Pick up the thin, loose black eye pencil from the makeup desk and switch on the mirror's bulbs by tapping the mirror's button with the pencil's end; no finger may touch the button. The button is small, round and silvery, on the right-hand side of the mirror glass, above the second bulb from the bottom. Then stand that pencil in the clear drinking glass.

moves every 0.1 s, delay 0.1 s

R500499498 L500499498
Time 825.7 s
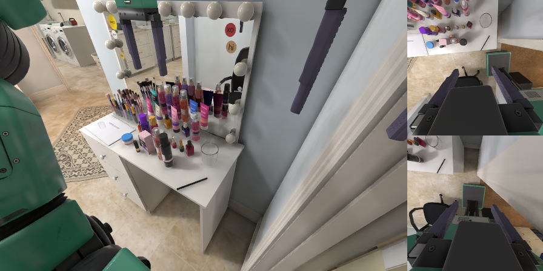C541 R540526287500600500584500446080e564497224 L468535356500600500584500446080e442505293

L501507497501501499500e490505500
L504520494502504498500e476512499
L505533492503506496500e467517497
L506543491504508495500
L507549491505509494500
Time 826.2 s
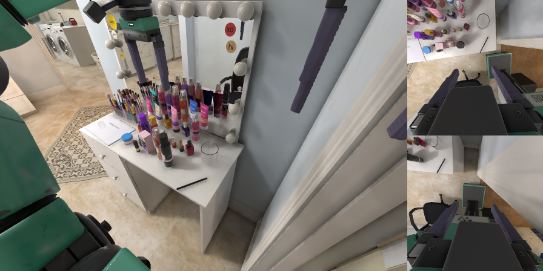C541 R540525287500600500584500446080e564497225 L470549354505600504579498439080e428512292

L508550491505510494500
L508550492504510494500
L507550492504510494500e473542501
R501500499 L507550492505510494500e477540497
L508550492505510494500e483523489
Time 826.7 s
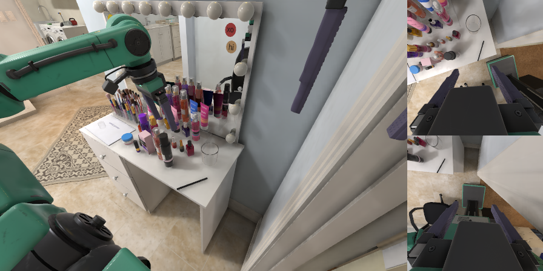C541 R540525287500600500584500446080e564497225 L474578350519598511566495425080e412533291

L507550492505509495500
L505550492505509495500
L504551493505509495500
L504551494505508495500
L503551495504507495500
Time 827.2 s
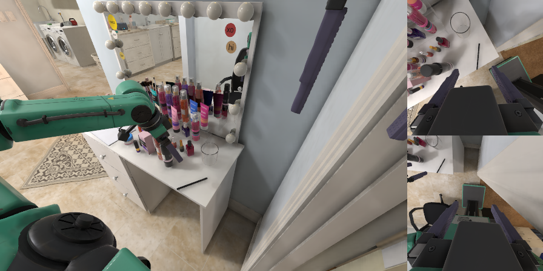C540 R540525287500600500584500446080e564497225 L478607347531594515551497414080e409534285

L503551495504507496500
L503551496505507496500
L503550496505507496500
L501545496503505498500
L500538497502502499500
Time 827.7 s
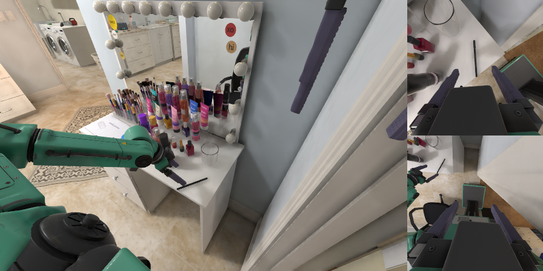C541 R540525287500600500584500446080e564497225 L480634345541590516539499408080e410541291

L499524498
L499509498
L499501499
hold
hold
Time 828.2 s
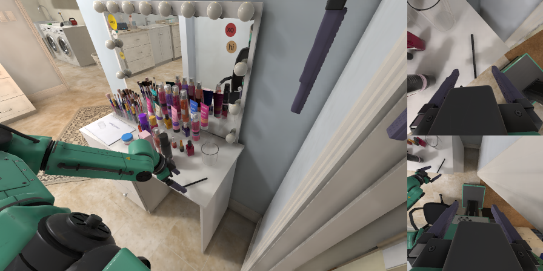C541 R540525287500600500584500446080e564497225 L480641345541590517539500408080e410544293

hold
hold
L500498499
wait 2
L500500499500500500460
L500507499500500500460
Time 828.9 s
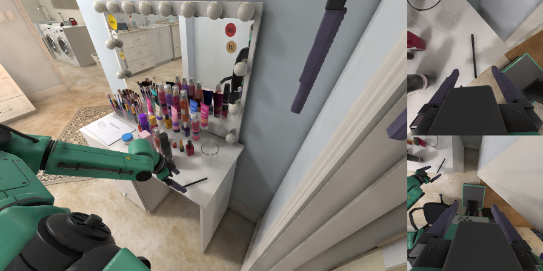C541 R540525287500600500584500446080e564497225 L480641345541590517539500408080e410544293

L500515499500500500460
L500519499500500500472
L500518500
L500513499
L501508498
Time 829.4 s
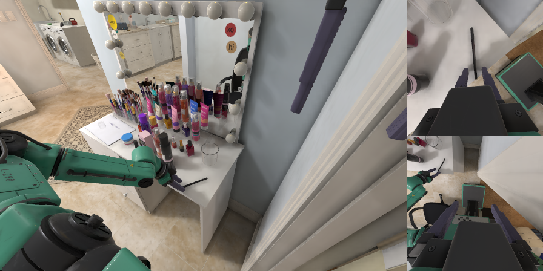C541 R540525287500600500584500446080e564497225 L480650345541590517539500408032e411551295

L500503499
hold
hold
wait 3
L501499498
hold
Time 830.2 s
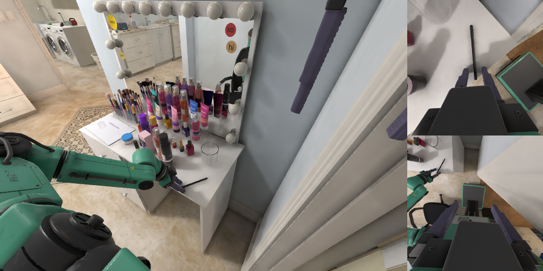C541 R540525287500600500584500446080e564497225 L480651345541590517539500408032e411551295

L501499499
hold
hold
L500499499500500500468
hold
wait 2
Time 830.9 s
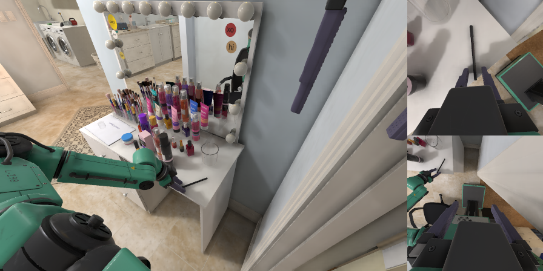C541 R540525287500600500584500446080e564497225 L480651345541590517539500408008e411552296

hold
hold
L500497499
L501490499
L501481499
L501473499
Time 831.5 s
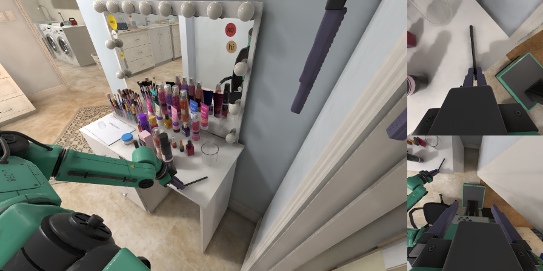C541 R540525287500600500584500446080e564497225 L480647345541590517539500408007e410549295

L502467499499500499500
L504460501497498498500
L506455503495496497500
L508452506494496495500
L511450507493495494500
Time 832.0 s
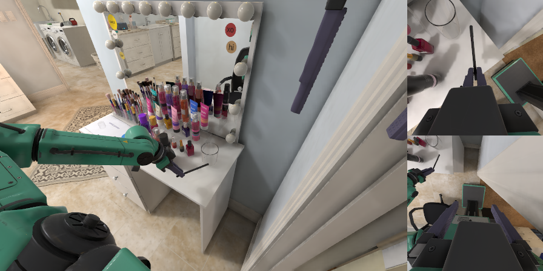C541 R540525287500600500584500446080e564497225 L482625347545588514543492410007e409539290

L514450509492494493500
L517451511491493492500
L520453514490492491500
L522455517489491491500
L525458520488491490500
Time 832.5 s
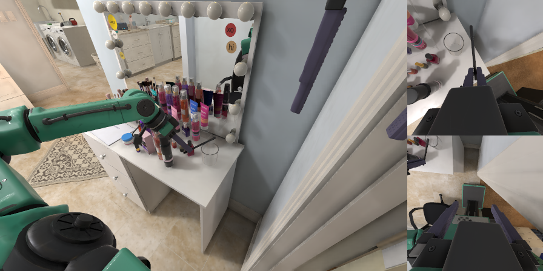C540 R540525287500600500584500446080e564497225 L492598354556583506553470421007e410546294

L528461522488490489500
L530465525487488488500
L532468528486487487500e536533530
L535472529486487486500e539519528
L537476531485487486500
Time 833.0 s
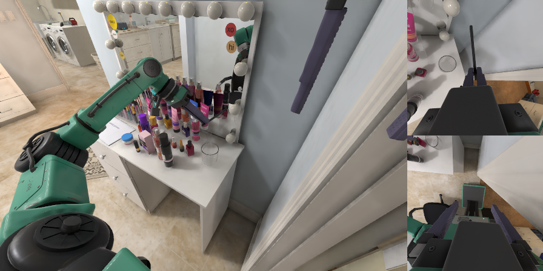C541 R540526287500600500584500446080e564497224 L509579369573568499557438446007e428565311

L537481533485486486500
L534487534486486487500
L524493526491490491500
L513497516496494496500
L505499507
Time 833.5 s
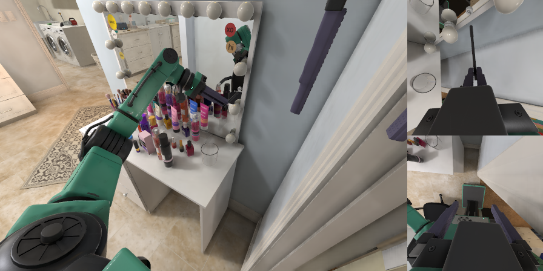C541 R540526287500600500584500446080e564497224 L524573384585553500551419472007e446567318

L501499501
hold
hold
hold
hold
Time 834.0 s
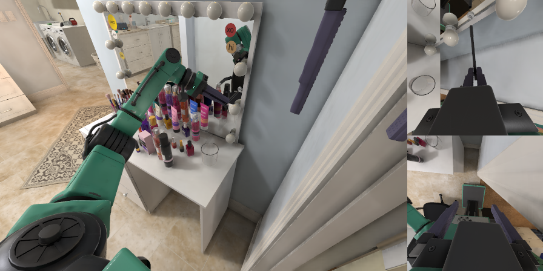C541 R540526287500600500584500446080e564497224 L524573385585553501551419472007e446566319

L502498501500500499500
L503498504
L505498507
L506498509501499500500
L506498507
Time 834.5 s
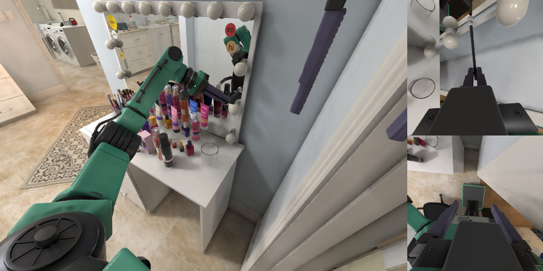C541 R540526287500600500584500446080e564497224 L526573389585552501550418472007e451564320

L504499504
L502499502
L502498501
L502499501
hold
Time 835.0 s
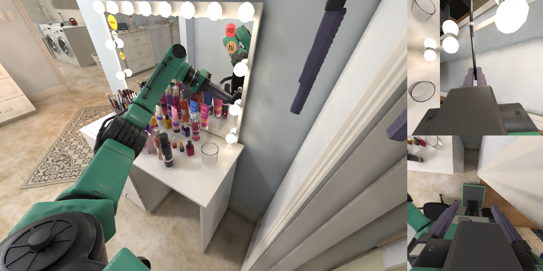C540 R540526287500600500584500446080e564497225 L527573391585552501550418472007e455563321

hold
hold
L498499495
L493500488499499499500
L485501474496498501500
L478502461491496503500
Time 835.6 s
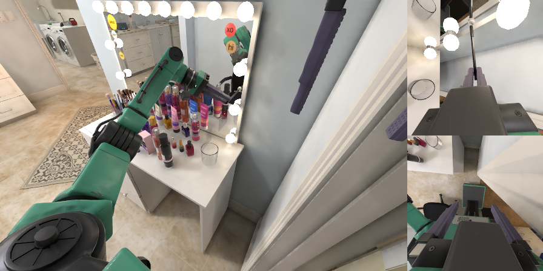C541 R540526287500600500584500446080e563497224 L523574385585553502552418475007e445567318

L475505454484493506500e455502482
L476510453478491509500e461494482
L481516460475489510500e473493486
L485521469473488511500e485493492
L489525479472488512500
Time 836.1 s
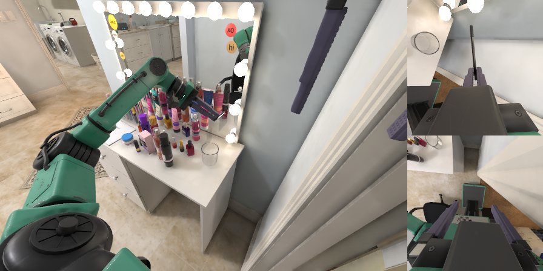C540 R540525287500600500584500446080e564497225 L512581364576565494565426519007e426565310

L492528487473488512500
L496532496473488511500
L500533503475488510500
L503528505483491508500
L504519505491495505500
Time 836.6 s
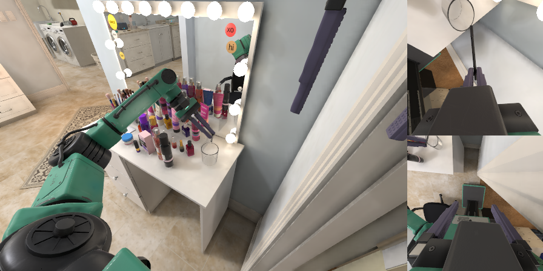C541 R540526287500600500584500446080e564497224 L511598363565572476568459561007e434569314

L502509502496497503500
L501501500
hold
hold
L500508501
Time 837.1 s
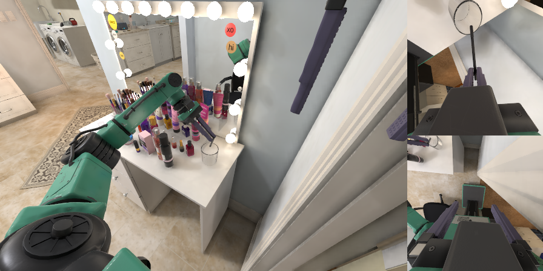C541 R540525287500600500584500446080e564497224 L511600364564573475567463564007e437570315

L500517504
L500524507
L499529508
L499532508501500500500
L499531508
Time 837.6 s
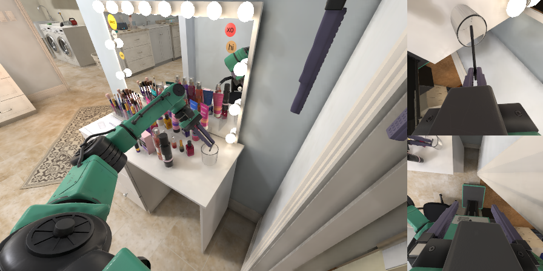C541 R540526287500600500584500446080e564497224 L511615368564573475567463564007e441574315

L499524506
L500517504
L500511502
L500506501
L500502500
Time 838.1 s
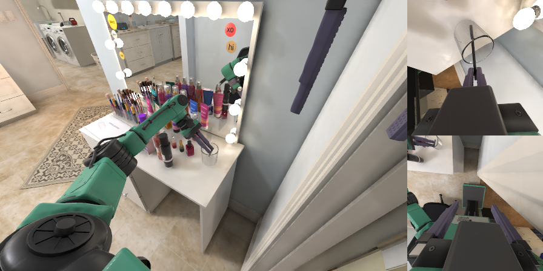C541 R540525287500600500584500446080e564497224 L510624371564573476567463564007e446576316

hold
hold
L500499498500500500521
hold
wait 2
L500498499
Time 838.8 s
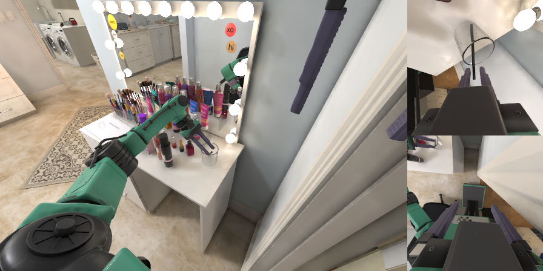C541 R540525287500600500584500446080e564497224 L510625371564573476567463564028e446576316

L499494499
L497489500
L494482501
L492476501
L490470502
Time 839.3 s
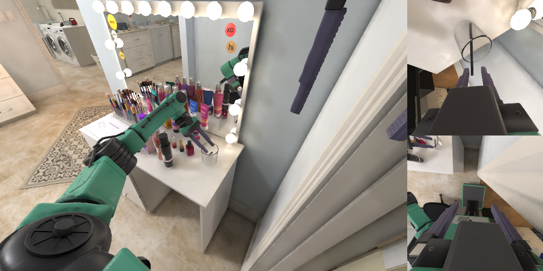C541 R540526287500600500584500446080e564497224 L508619372564573476567462564028e444574316

L489465502
L490462502
L492463502
L495469500
L497476499
